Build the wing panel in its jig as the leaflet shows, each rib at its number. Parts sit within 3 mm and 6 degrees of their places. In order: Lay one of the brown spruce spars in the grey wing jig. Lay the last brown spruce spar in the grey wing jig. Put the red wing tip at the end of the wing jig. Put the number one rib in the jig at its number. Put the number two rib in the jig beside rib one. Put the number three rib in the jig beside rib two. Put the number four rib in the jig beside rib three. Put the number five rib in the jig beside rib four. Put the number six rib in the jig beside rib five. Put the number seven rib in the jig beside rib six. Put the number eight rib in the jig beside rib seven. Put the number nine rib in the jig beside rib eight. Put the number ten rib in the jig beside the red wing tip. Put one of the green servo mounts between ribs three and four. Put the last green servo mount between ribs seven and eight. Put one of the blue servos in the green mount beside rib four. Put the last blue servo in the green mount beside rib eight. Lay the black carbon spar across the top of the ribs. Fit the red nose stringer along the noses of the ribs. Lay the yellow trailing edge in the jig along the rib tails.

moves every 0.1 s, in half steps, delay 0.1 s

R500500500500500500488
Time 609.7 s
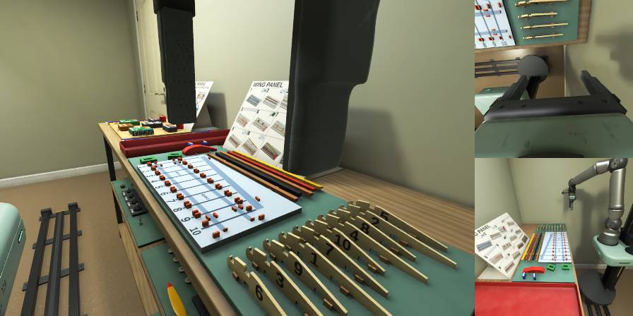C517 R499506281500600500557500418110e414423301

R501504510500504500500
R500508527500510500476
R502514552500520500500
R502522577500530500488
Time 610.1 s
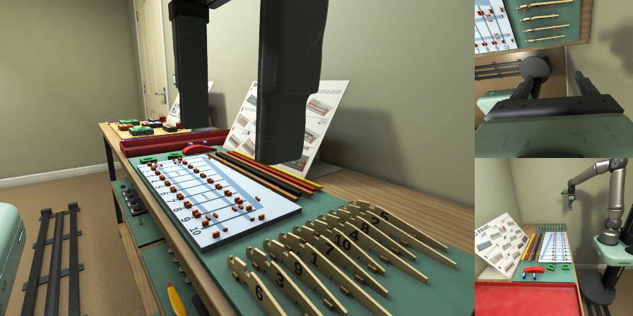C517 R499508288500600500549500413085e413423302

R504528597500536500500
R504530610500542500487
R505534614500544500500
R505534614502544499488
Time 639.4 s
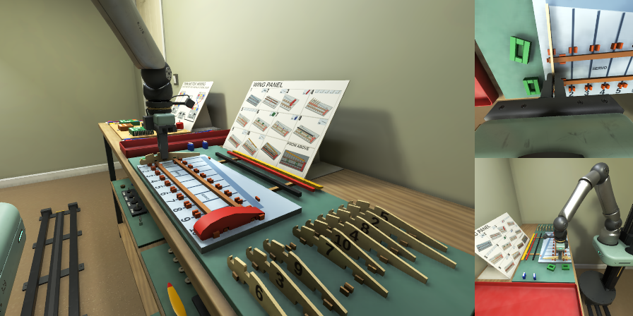C517 R447552413500600500556500417003e429437344

R500510500
hold
hold
R500502500500500500515
hold
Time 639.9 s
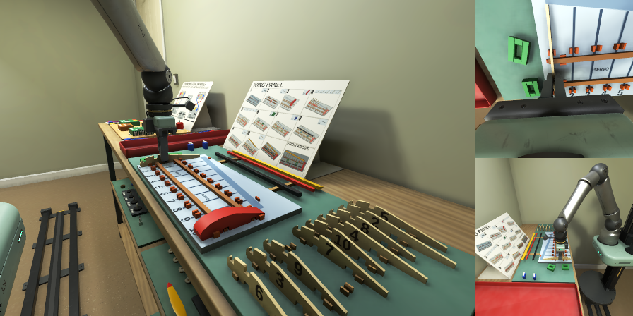C517 R447553413500600500556500417003e429437345

hold
hold
R502488499
R502470499
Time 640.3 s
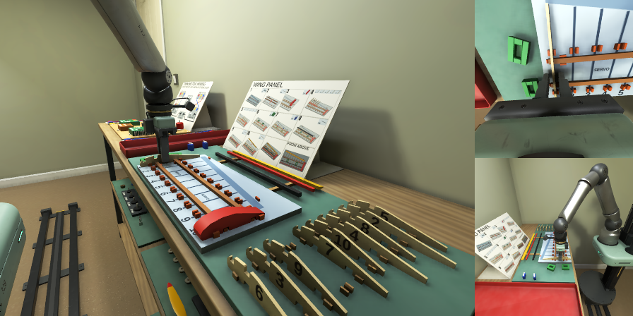C517 R447553413500600500556500417018e429437344

R512452492500504500500
R531438479500512500500
R557442462500524500503
R583462444500534500500
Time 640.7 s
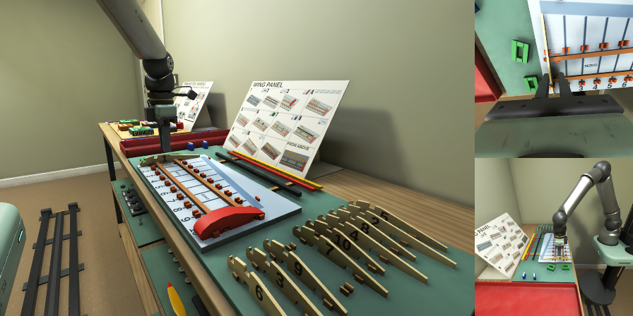C517 R452541410500600501551500414019e426433337

R599482434500538500500
R602492431500540500500
R602498431500540500500
R602500431498540501500
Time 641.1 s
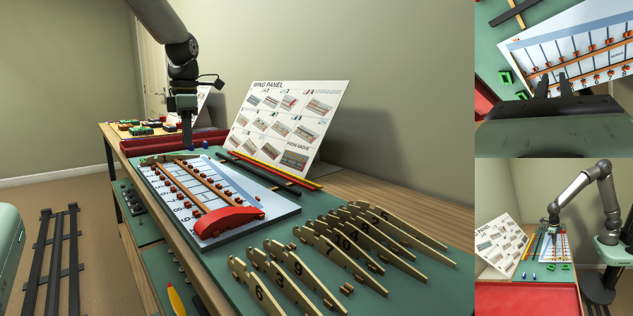C517 R473537395500600501523501403021e430432331

R604500431498542501500e538512481
R604500431500542500500
R603500429500540500500
R602502431499540498500
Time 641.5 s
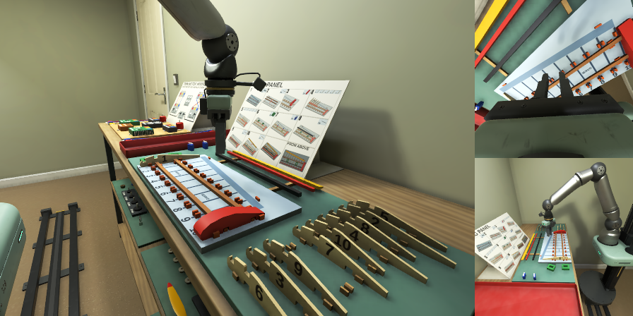C517 R497537379499600500491500400021e439435327

R602502431499540498500
R602500431500540500500
R602500431500540500500
R602500431499540498500
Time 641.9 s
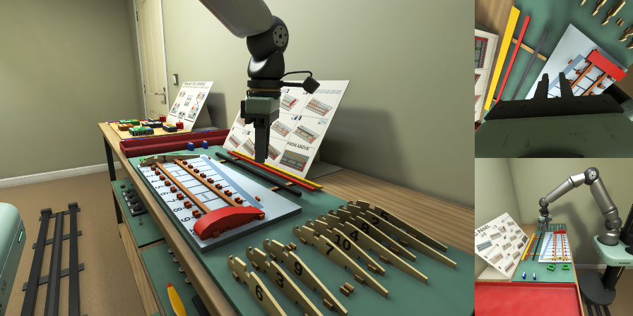C517 R520537364499600500460500408021e449441325

R602500431499540498500
R604502431500542500500
R597508435500540500500
R588512440499534498500
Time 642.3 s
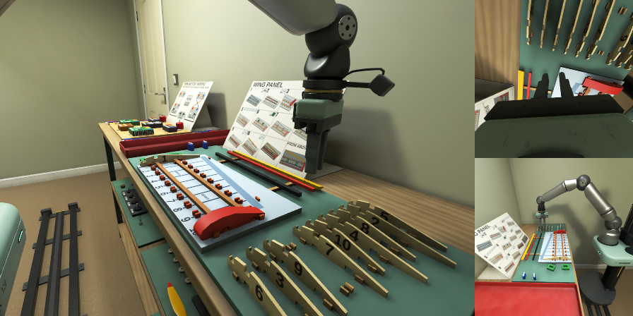C517 R543538349499600500433500425021e462452323

R576518450499530498500
R565528456500526500500
R545534471500518500500
R524534484499510498500
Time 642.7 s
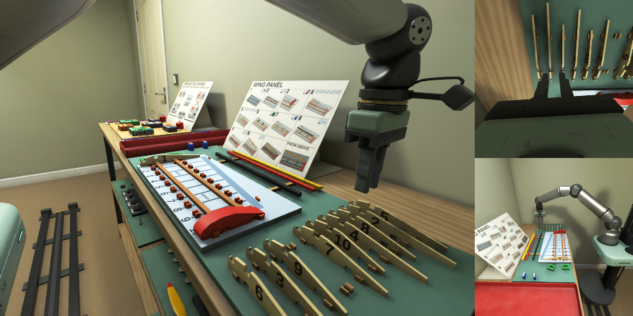C517 R559543338499600500419499442021e473465321

R509526495
R502516499
hold
hold
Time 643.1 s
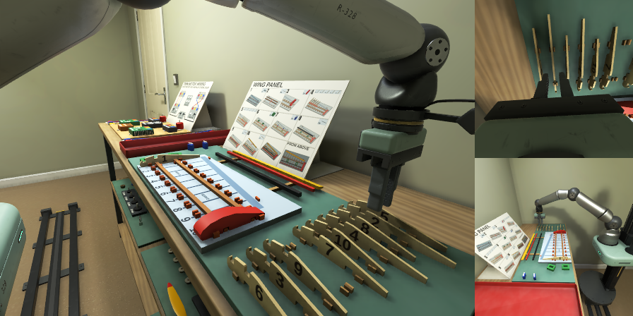C517 R561548337500600500417500444021e474467321

R500500500
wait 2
R500516500
R500530500
R501534502
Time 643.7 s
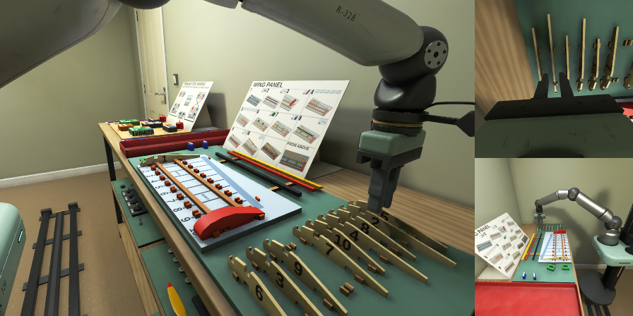C517 R561550337500600500417500444021e475468321

R501528502e506508492
R500518500e506504492
R501508497e501502497
hold
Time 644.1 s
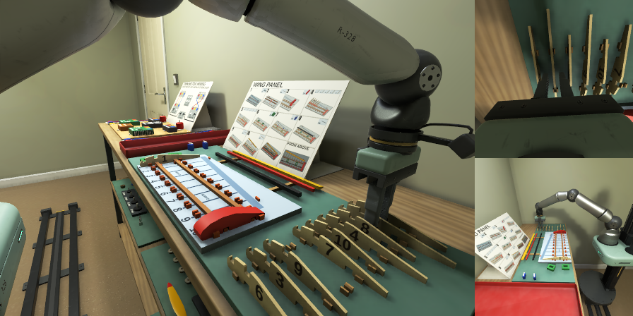C517 R561555337500600500417500444021e476469321

R500502500502500499479
hold
R500500500500500500500
hold
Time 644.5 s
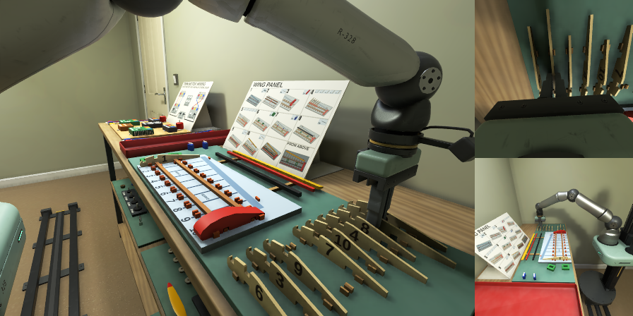C517 R561555337500600501417501444003e476469320

R500496500
R500480500
R496460501500498500500
R484436509500494500500
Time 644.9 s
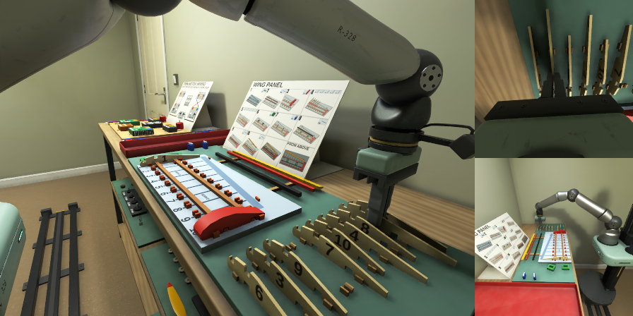C517 R561552337500600500417500443003e475467320

R467424521500486500500
R437440539500474500500
R411466556498462501500
R396482568499458503500
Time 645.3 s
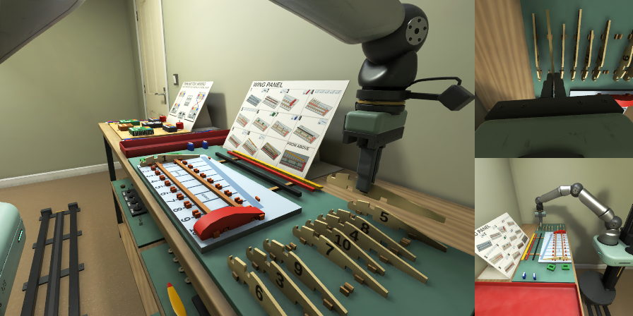C517 R550539343501600500427501431003e463453322

R394492568501456502500
R395498566500456500500
R395500566500456500500
R395500566501456502500
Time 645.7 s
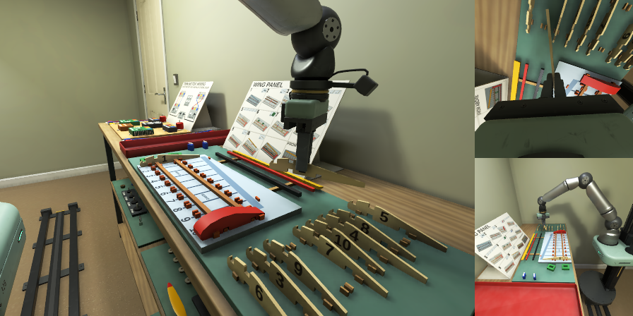C517 R526537358501600500455501411003e449440324

R395500566499458503500
R394498568498456501500
R394498568500456500500
R395500566501458502500
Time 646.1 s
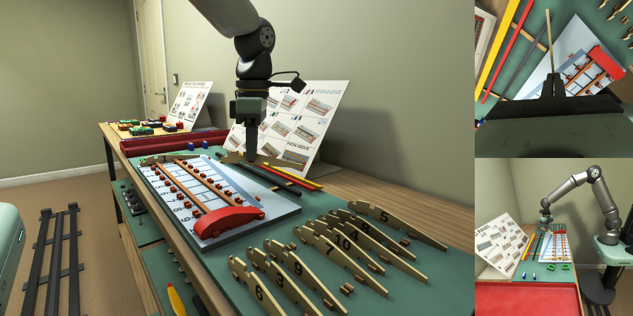C517 R502537373501600500487500401003e437434326

R395500566501456502500
R395500566500456500500e468488506
R396500568500458500500
R403504563501460502500
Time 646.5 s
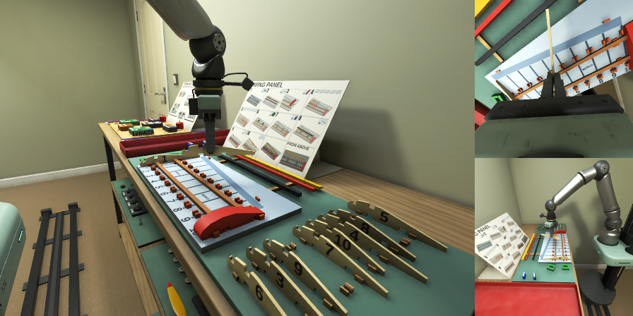C517 R479537388501600500521500402003e429431328

R407508557501462502500
R423510548500468500500
R439514539500474500500
R450526533501478502500
